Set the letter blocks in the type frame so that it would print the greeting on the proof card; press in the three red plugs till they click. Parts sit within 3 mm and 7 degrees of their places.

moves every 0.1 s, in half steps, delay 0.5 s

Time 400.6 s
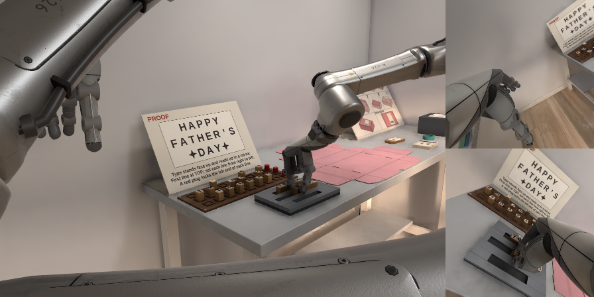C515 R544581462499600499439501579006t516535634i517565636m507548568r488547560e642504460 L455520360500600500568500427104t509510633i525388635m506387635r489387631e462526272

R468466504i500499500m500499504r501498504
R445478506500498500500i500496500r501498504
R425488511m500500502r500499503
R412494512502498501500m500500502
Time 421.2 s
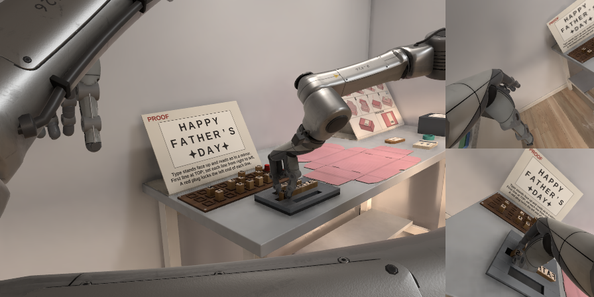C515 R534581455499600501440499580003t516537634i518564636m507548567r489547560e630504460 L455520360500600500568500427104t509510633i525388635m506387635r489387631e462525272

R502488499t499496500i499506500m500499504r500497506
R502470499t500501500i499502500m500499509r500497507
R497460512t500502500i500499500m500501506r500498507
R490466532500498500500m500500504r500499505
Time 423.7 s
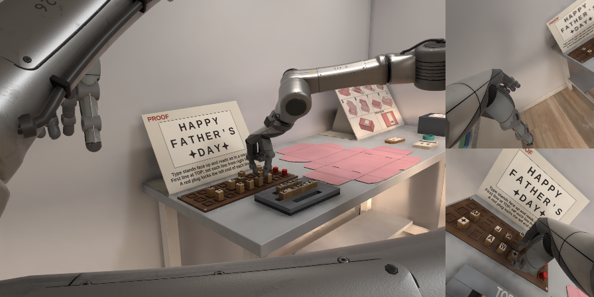C515 R522578486500600500436500577010t516532634i517569636m507547580r489543571e625510460 L455520360500600500568500427104t509510633i525388635m506387635r489387631e462525272

Rt500501500i500499500
Rt501508498i501491497m500500499r500500499
R502496499t501516495i502484494m500500496r500500497
R502482499t502522492i503479492
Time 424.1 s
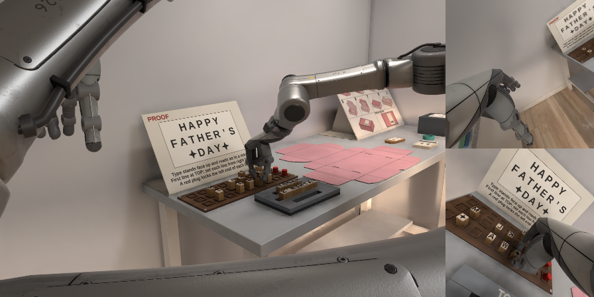C515 R522582487500600500435501576008t516533634i517568636m507547580r489543571e624512460 L455520360500600500568500427104t509510633i525388635m506387635r489387631e462525272

R502466499t502521492i503481492m500500496r500500497
R508454494t502522492i503480492m500500497r500500497
R520452487500502500500t502521492m500500497r500500497
R548460467t502521492m500500497r500500497e539464500
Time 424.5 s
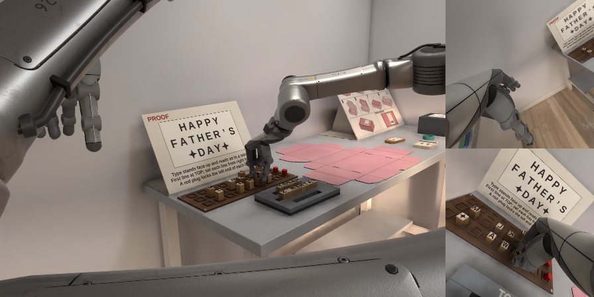C515 R522582487500600500435500576004t516536635i517565636m507547580r489543571e624512460 L455520360500600500568500427104t509510633i525388635m506387635r489387631e462525272

R574474447500502500500t502521492m500500497r500501497
R586486438500502500500t502521493m500500497r500501497
R587496436498504499500t502521493m500500497r500501497
R587500436t502521492m500500497
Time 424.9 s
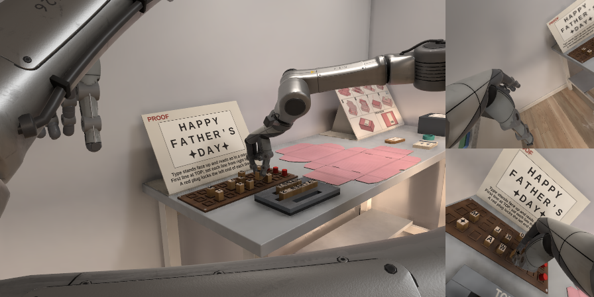C515 R522576486500600500435500576002t516537634i517564635m507547575r489543567e625509460 L455520360500600500568500427104t509510633i525388635m506387635r489387631e462525272

R584502437499502498500t502521492m500500497r500501498
R574508447499502498500t502521492m500501498
R556518459t502521492r500502499
R533530476t502521492i504479492m500501499
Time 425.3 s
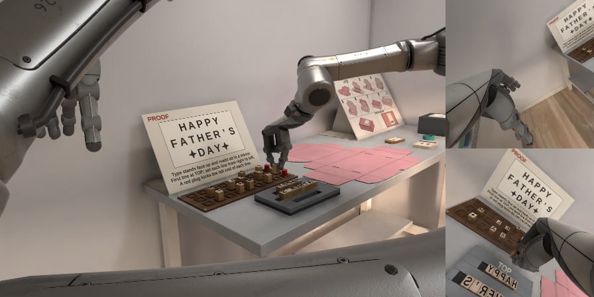C515 R535570477499600501437499577002t516537634i517563635m507547572r489544563e638502460 L455520360500600500568500427104t509510633i525388635m506387635r489387631e462525272

R513538489t501521492
R503526497t501521493
Rt501520492
Rt501520492
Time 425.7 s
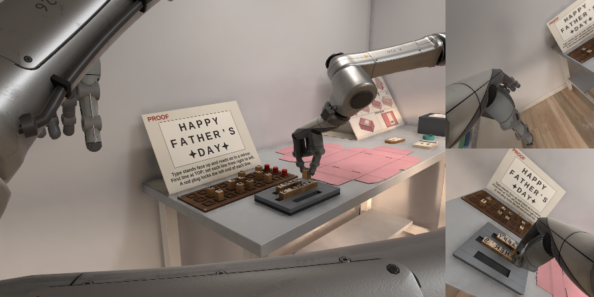C515 R552571465499600501438499579002t516537634i517564635m507548568r489545561e653499459 L455520360500600500568500427104t509510633i525388635m506387635r489387631e462526272

Rt501521492
R502498499t501520492
Rt501520493
Rt501520493
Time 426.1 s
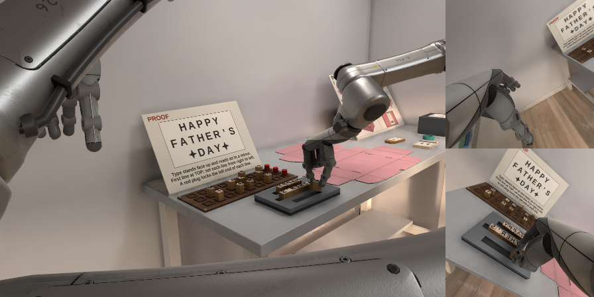C515 R556578461500600500438500579002t516538634i518564636m507549568r489547560e655501459 L455520360500600500568500427104t509510633i525388635m506387635r489387631e462526272

Rt501520493
R502500499498502499500t501521492
R501502502493506494500t502521492
R501504504492510492500t502521492
R499506502497508495500t502521493
R502506501504504501500t502521493
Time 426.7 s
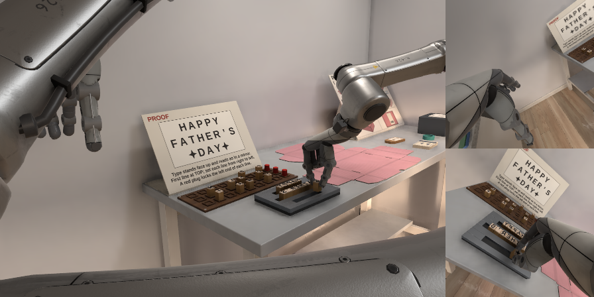C515 R556577461500600500438500579002t516537634i519564636m507549568r489547560e655501459 L455520360500600500568500427104t509510633i525388635m506387635r489387631e462526272

R505508497507500506500t502521492
R505508497509500506500t502521492
R505508497507500506500t502521492e498500499
R505508497t501516495i501484494
